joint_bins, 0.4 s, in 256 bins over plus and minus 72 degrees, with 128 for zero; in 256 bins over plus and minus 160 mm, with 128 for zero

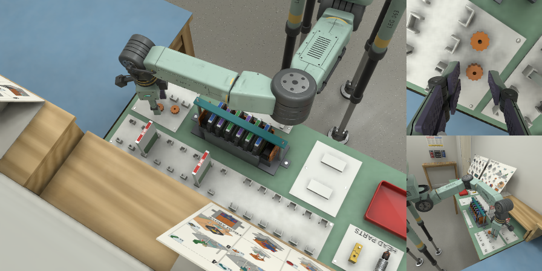R joints -1 106 90 94 74 89 -24, 588 -393 42, 0 0 -100, 93 37 0, 38. Torso joints 594. Base. Camera 1029 35 1146, -33 -22 -92, -39 92 -9

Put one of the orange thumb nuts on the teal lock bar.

128 126 130 130 131 125 127 81 128 128 128 128
